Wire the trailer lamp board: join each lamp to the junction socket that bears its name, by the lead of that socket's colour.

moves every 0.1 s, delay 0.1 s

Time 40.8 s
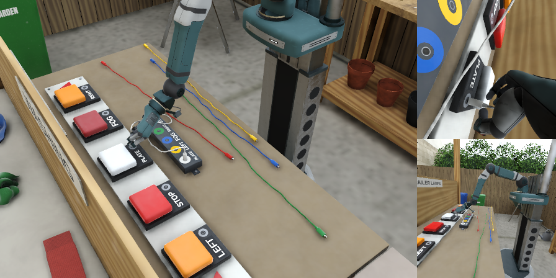C542 R433735511424565506491499400011t517528607i517566608m507544572e500618560

R500500500500500500500
R499500501t501503500i501495500
hold
Rt500503500i500495500
Rt500503500i501495500
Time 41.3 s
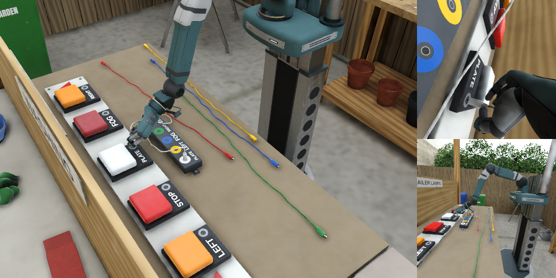C542 R433735511424565506491499400007t518531607i518562608m507543574e500618560

Ri501495500
Rt500503500i501495500
Rt500503500i500495500
Rt500498499i500495499
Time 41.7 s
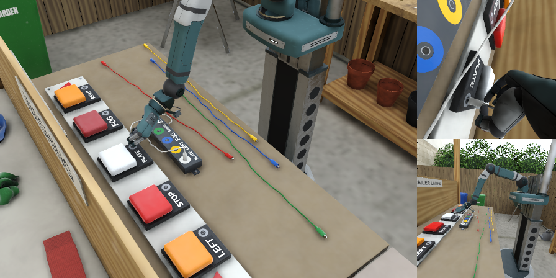C542 R433735511424565506491499400001t518534607i519556608m507543574e500618560

Rt501503497i501495497
Rt502512493i503489492m500500497
Rt502520488i504484487
Rt502517490i504485489m500500497
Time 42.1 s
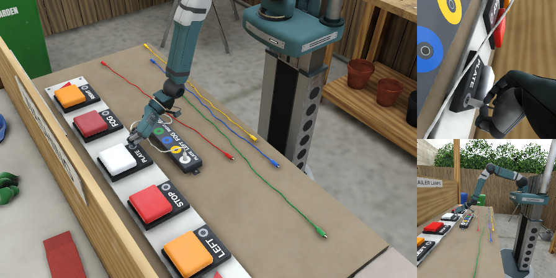C542 R433735511424565506491499400001t518533607i519555608m507543574e500618560

R500501500t502513493i503488492m500500497
Rt501510494i502490493m500500497
Rt502512493i503488492m500500497
Rt501515491i503486490m500500497
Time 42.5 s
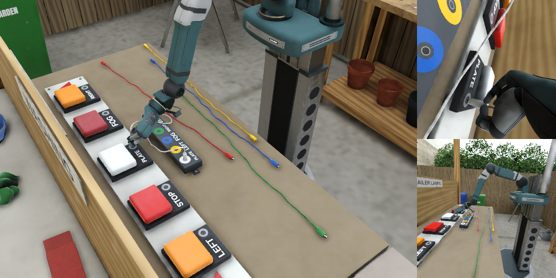C542 R433735511424565506491499400000t518534607i519555609m507543569e500618560

R500502500t502517490i504484488m500500497
R500503500t502519488i504482486m500500497
R500504501t503521487i505481485m500500497
R500506501t503522486i505480484m500501498
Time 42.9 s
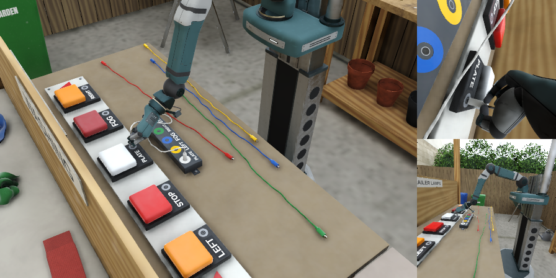C542 R433735511424565506491498400000t517534607i519555609m507543565e500618560

R501508501m500501498
R501509501
R500511502
R500512502
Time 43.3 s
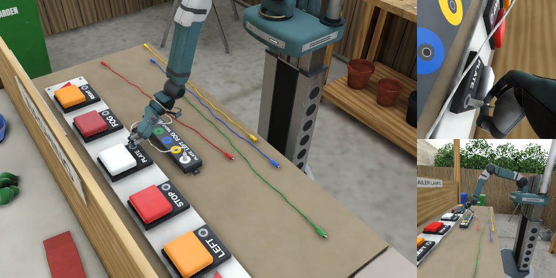C542 R433735511424565505491498400001t517534607i519555609m507544563e500618560

R500513503t504523485i505478484m500501500
hold
hold
R500504501
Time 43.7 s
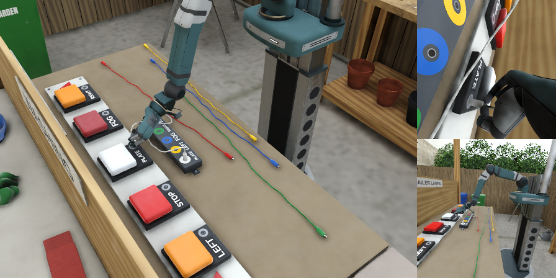C542 R433737511424565506491498400001t516534607i519555608m507545563e499620559

R499499501
R499498501
hold
R499501501
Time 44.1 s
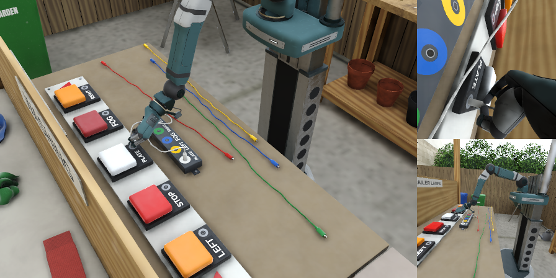C542 R433736511424565506491499400001t517534608i519555609m507545563e500619560

R499504501
R500505501
hold
hold
R500504501t502513493i503488493
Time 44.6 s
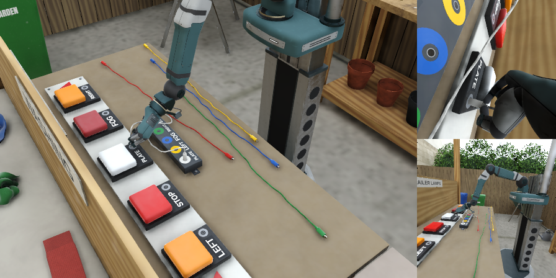C542 R433736511424565506491498400001t517534608i519555609m507545563e499619559

R500503501t501500500i500499500
R499502501t500498500i500502500
R500501501t500495500i499504500
R506494500500499500500t500490499i499513499m500499503
R514486499500498500500t500492500i498513499m500498507
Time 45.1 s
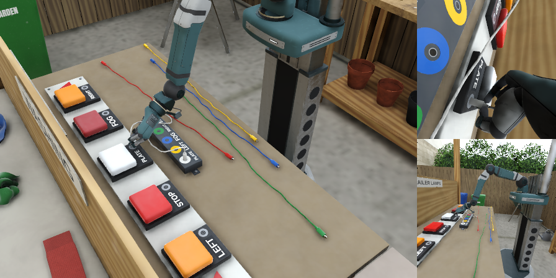C542 R433737511424565506491499400006t517531608i518557609m507545563e499619560

R522479499500497500500t500496499i499509499m500498507
R529473498500496500500m499499507
R537466496500495500500m499500505
R542462498500494500500
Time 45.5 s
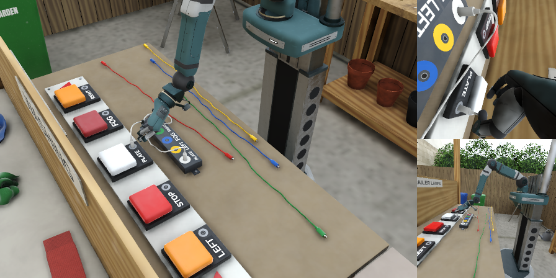C542 R444727510424565502496499400016t517525607i517569608m506543572e504609559

R538464509
R529469522
R514480539501503500500
R500491554501507501500
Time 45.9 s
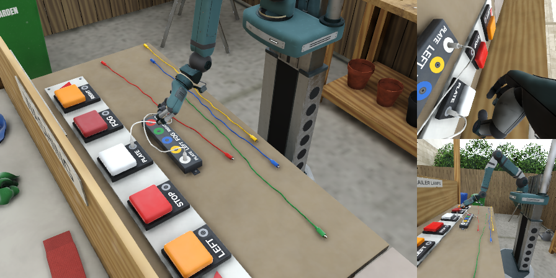C542 R458712516424565499500499400016t517525607i517569608m506543574e513592563

R491497560501510501500
R488499561500512500500
R487500561500513500500
R487501562501513500500
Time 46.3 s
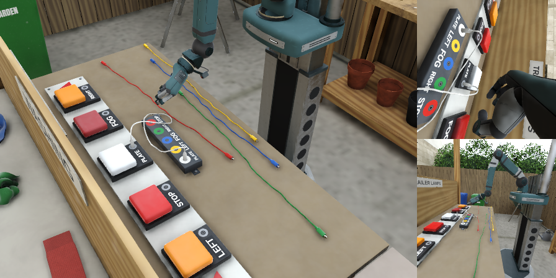C542 R455711541424564511485499401016t517525607i517569608m506543574e510587572

R487501562501513500500
R487500562501514501500
R487500562501514501500
R487500562501514500500
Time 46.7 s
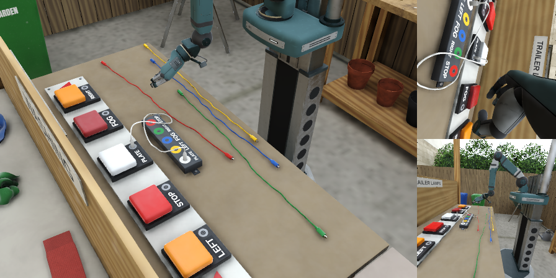C542 R450711567428564526466500406016t517525607i517569608m506543574e504586584

R487500562501515500500
R487500563501515500500
R487500563501515500500
R487500562501515500500
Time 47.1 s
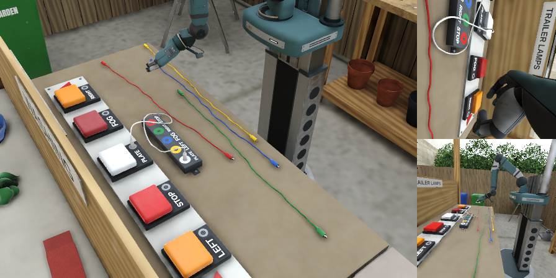C542 R445711593435564541447501415016t517525607i517569608m506543574e499586597

R487500562501515501500
R487501563501515500500
R487502562501514500500
R487503562501514500500
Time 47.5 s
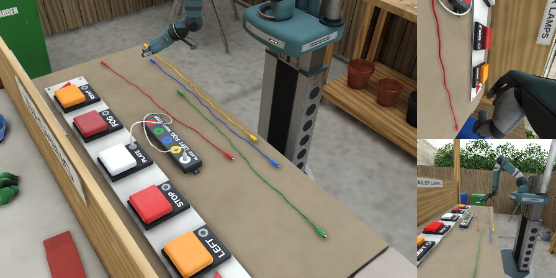C542 R440711619445563555430501429016t517525607i517569608m506543574e497586611

R488504562501514500500
R488505563501513500500
R488506562501512500500
R488507562501512500500
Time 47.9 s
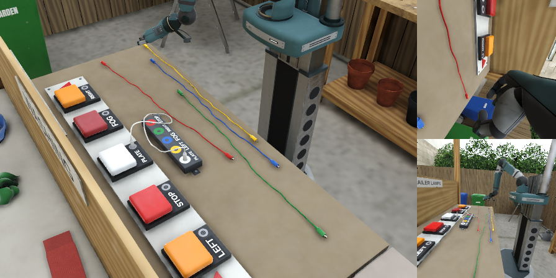C542 R435713645457563565418502443016t517525607i517569608m506543574e496589625

R488508562501511500500
R488510561500511500500
R488513560500510500500
R489517559501509500500
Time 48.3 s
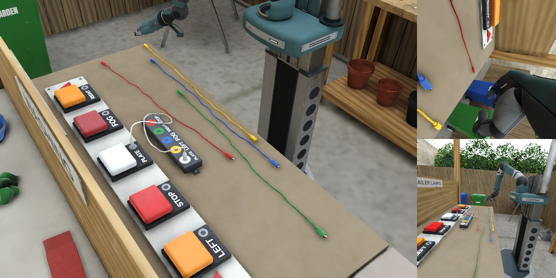C542 R430717671468563571409502458016t517525607i517569608m506543574e495595638

R489524556501508500500
R490530550501507500500
R493535539501505500500
R495535526500503500500
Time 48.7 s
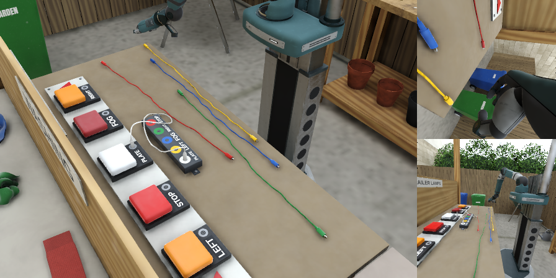C542 R426728694477562575405503469016t517525607i517569608m506543574e493608649

R497531514500502500500
R498526507
R499519502
R500512500
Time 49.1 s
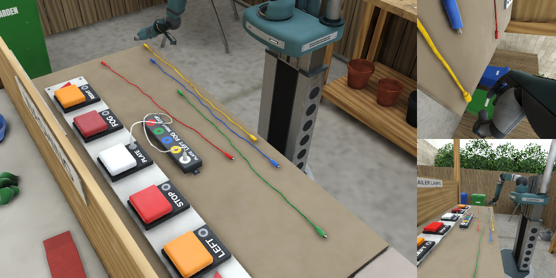C542 R425741700479562576404503471016t517525607i517569608m506543574e491621654

hold
R500501499
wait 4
R499500500
hold
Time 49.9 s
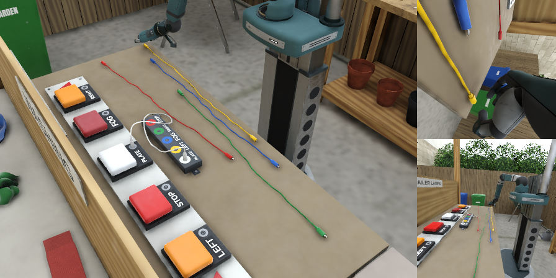C542 R425743700479562576404503471016t517525607i517569608m506543574e490624655

hold
hold
R500506500
R501512499501499499500
R501515499
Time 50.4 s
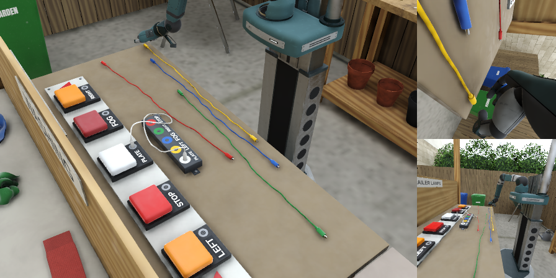C542 R424744700479562576404503471016t517525607i517569608m506543574e490625655

R500513499
R500510499
R500507500
hold
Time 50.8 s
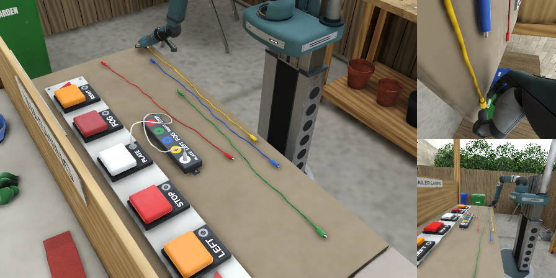C542 R424749700479561576405504470016t517525607i517569608m506543574e489630655

R500501500
hold
hold
R500500500495502499500t501505500i501495500
R500500500490505498500
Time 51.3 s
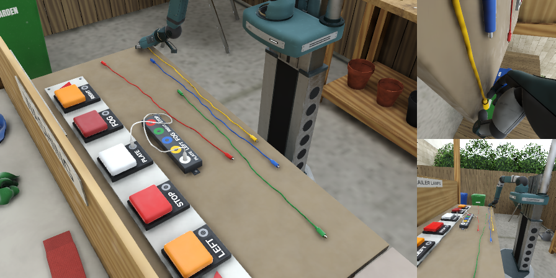C542 R424750700479561576405504470016t517525607i517569608m506543574e489631655

R500499501488506497500i501495500
R500500500488507497500i500495500
R499500500488507498500t500501500i500495500
R500500500488508498500t499497500i500495500
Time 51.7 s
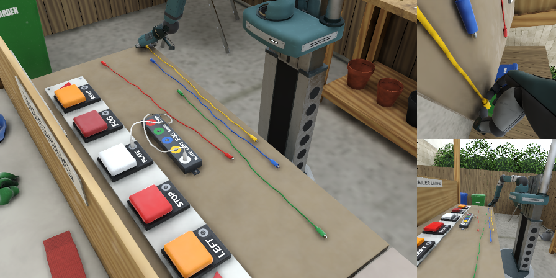C542 R425751700488573567402504478008t518530607i518563608m506543574e490628655

R500500501488509498500i501495500
R500500500488509498500i501495500
R500500500488510499500i501495500
R500500500488511500500t500499500i500495500
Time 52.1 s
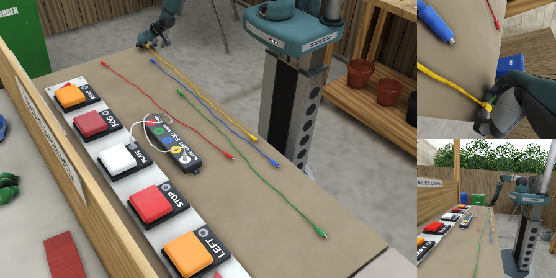C542 R425751699498584554401504490008t517527607i519557608m506543574e491626656

R500500500488512500500i500495500
R500500501488513500500t501505498i501497498
R500501501488514501500t501511496i501493495m500500498
R500501501489513502500t501512496i502492494m500500497
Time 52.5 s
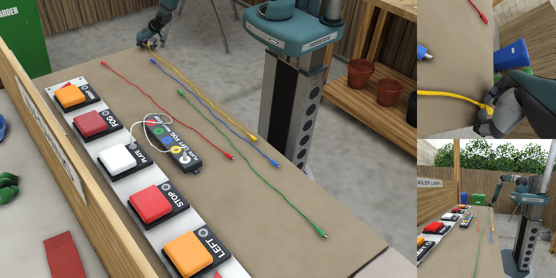C542 R425751699506593537400504507006t517527607i519553608m506543574e491626656

R500500500493508501500t501511496i502489493
Rt501511495i503486491m500500497
Rt501512494i501484489m500500497
Rt501514492i502482487m501500497
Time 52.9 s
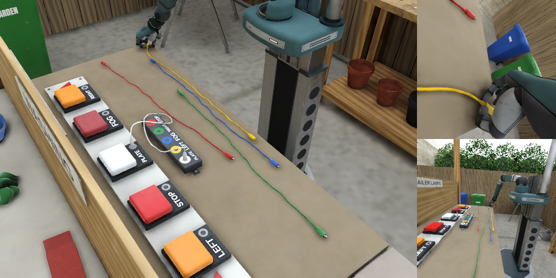C542 R425751698509596526402504520001t518533606i520555609m506543570e491626657

Rt501515491i504481486m501500497
R500501501500500500500t502517489i505479483m500500497
Rt502518488i505478482m500500497
Rm500500497
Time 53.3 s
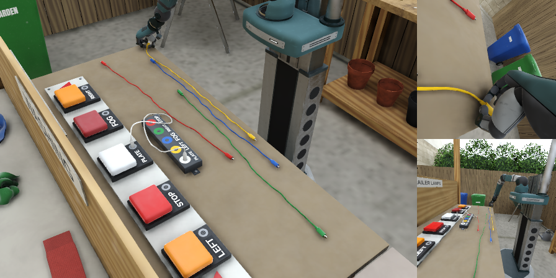C542 R425752698509596526402504520000t518534606i519555609m507543566e491626657

Ri505479483m500501498
R501500501
R501492500499502502500
R501482499498505505500t500516490i505479484m500501499
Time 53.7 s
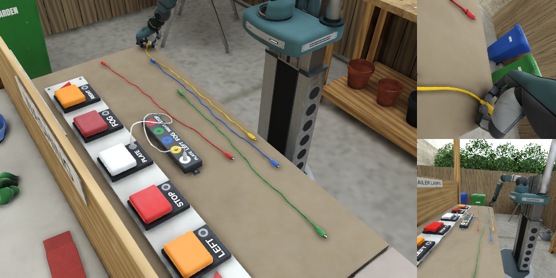C542 R425752698509596526402504520000t519534606i519555609m507544564e491626657

R502471494497508508500t500512493i504482488m500501498
R504463487495510510500t499508495i503486490
R506457475494510511500t499505496i503487491
R508456463493509513500t499507495i503485489
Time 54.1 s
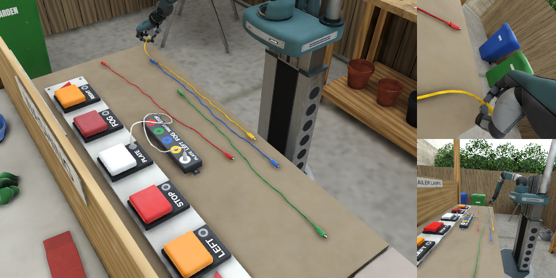C542 R426740695501598521405495530001t519534606i519555609m507545562e494615655

R509460453493507512500t500510494i504483488
R510466448493504511500t500512492i504482486m500500501
R510472444493502510500t500514491i504480484
R510477442492501510500t500516489i505478482
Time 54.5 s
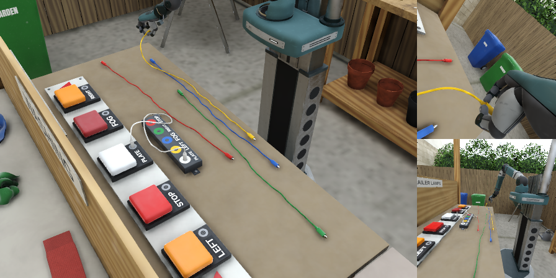C542 R430723677485598511411481541001t519534606i519555609m507545562e498596646

R510481440492499509500t500517489i505478481
R510484439492498509500
R510486438491497509500t501517489
R510488437490497509500
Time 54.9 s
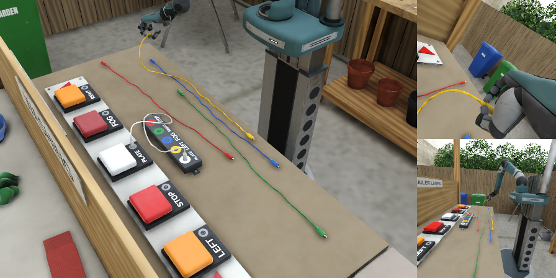C542 R434714652471596500414474544001t518534606i519555609m507545563e500587634

R510492436489496508500
R510494436489495508500
R511496436488494507500
R511498437488494507500
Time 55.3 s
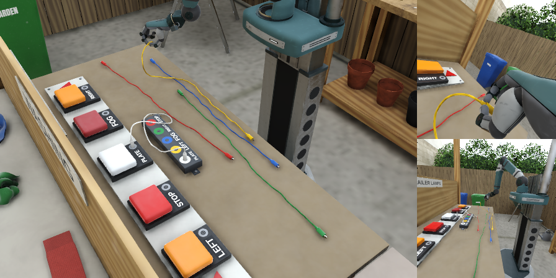C542 R439709625459590484415470543001t518534606i519555609m507545563e499585622

R510500437487493506500
R510501436487492506500
R510502436486492505500
R510502436486491505500
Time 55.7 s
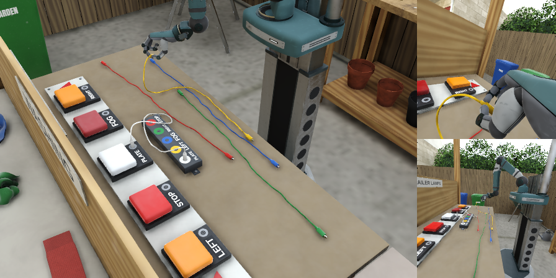C542 R444708598454581464414469540001t518534606i519555609m507545563e496588609

R510502436486491504500
R510502437485491503500
R510502437485491502500
R510503437485490501500
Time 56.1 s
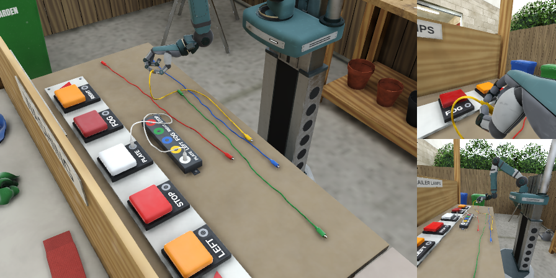C542 R448709571456569442411473535001t518534606i519555609m507545563e494594593

R510503437485490501500
R510504437485491500500
R510505437484491498500
R510507437483491498500
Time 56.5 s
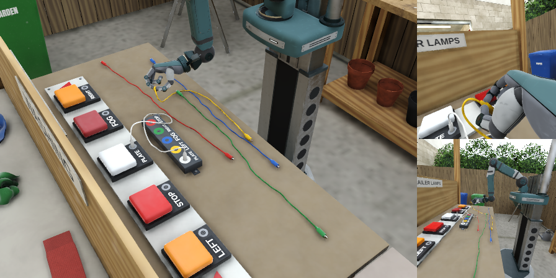C542 R453709544465553423406479528001t518534606i519555609m507545563e496602577

R509514440481492497500
R509523444480493495500
R507530456480495495500
R505534470482497495500
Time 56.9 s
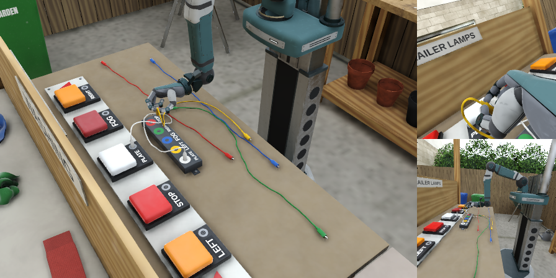C542 R457715518477532408403491521001t518534606i519555609m507545563e499615562

R503532483485499495500
R501527493489500496500
R500520498492500497500t500515491i505479482
R500513500495500498500t500511493i504482485m500500499
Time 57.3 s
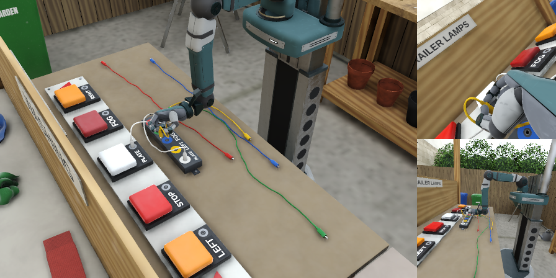C542 R459727508481511402402502519001t518534606i519555609m507545563e499635556

R500507501t499507496i503485488m500501498
Rt499504497i503486490m500500499
hold
R499500500m500500501
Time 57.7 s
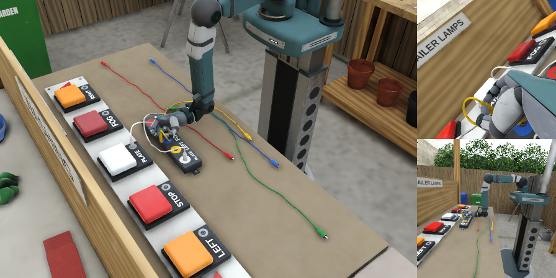C542 R459731508481507402402505519001t517534607i519555609m507546561e499640555

hold
hold
hold
hold
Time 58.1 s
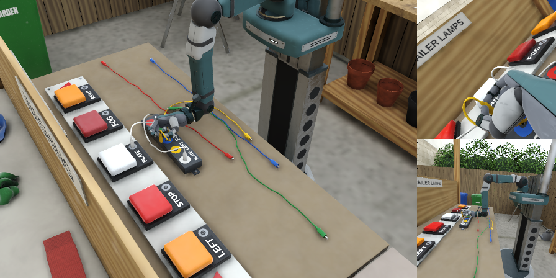C542 R459731508481507402402505519002t517534607i519555609m507546562e499640555

hold
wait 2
R505499499501499500500
R511499497503498499500
R515500495504497499500
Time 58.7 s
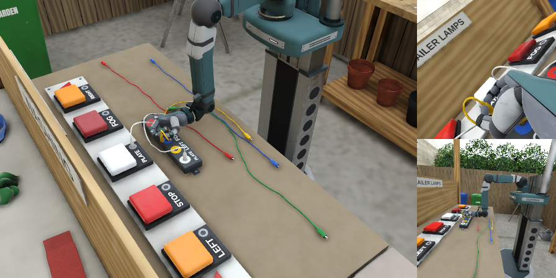C542 R461731508482509402402505519002t517534607i519555609m507546562e499640555

R516501493504497499500
R517502493505496498500
R517503493505496498500
R514503495503497499500
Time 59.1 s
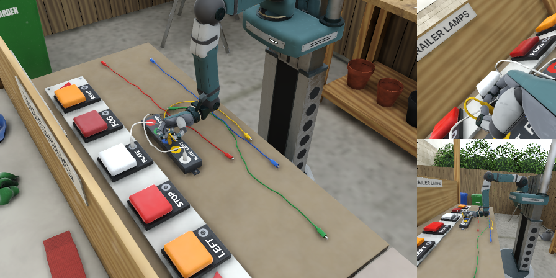C542 R468731505487516402401506514002t517534607i519555609m507546562e502637553

R509505496502498499500
R505505498
R503504499501499500500
R502504499
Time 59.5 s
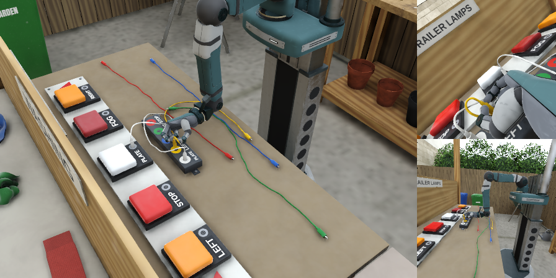C542 R471734504490519402401507512002t517534607i519555609m507546562e504636551

R500505499
R500504500
R500504501
R500504500
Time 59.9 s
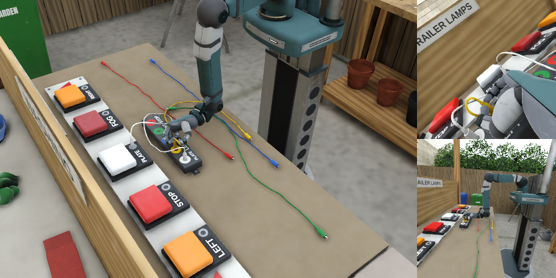C542 R472735504490519402401507511002t517534607i519555609m507546562e504638551

R500503500
R500502502
R500501503t499505497i504485488
R500501504t499508496i504483486
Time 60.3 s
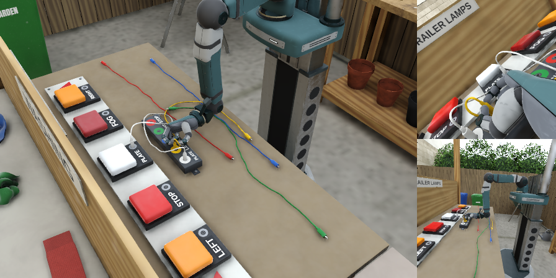C542 R471736504490519402401506512002t517533607i519555609m507546562e504639551

R501501504500500500500t500510494i505482484
R501501504t500513493i505480482
R501501504t500515492i505478481
R501503503t501517491i506477479
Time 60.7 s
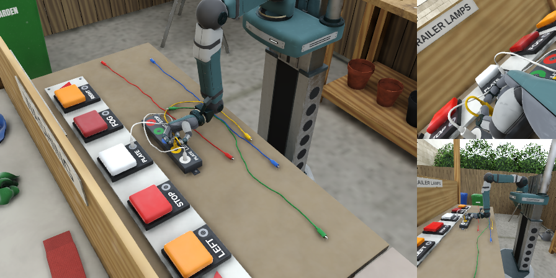C542 R472736505489519402401506512002t517533607i519555609m507546562e504639551

R501506502
R501507502
R501508502
R501509502501500499500
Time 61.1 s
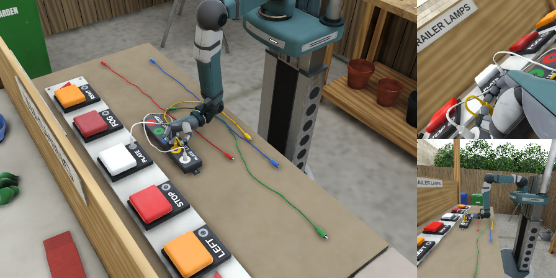C542 R472737506489518402401506512002t517533607i519554609m507546562e503641551

R502510502
R501510502t502521486i505477482
R501509502
R502509502
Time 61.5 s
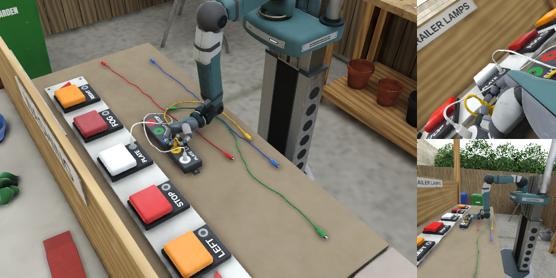C542 R472739506489518402401506512001t519534606i519555609m507546562e503642551

hold
hold
R501503501
R500498501
R500497501t501521486i505476481
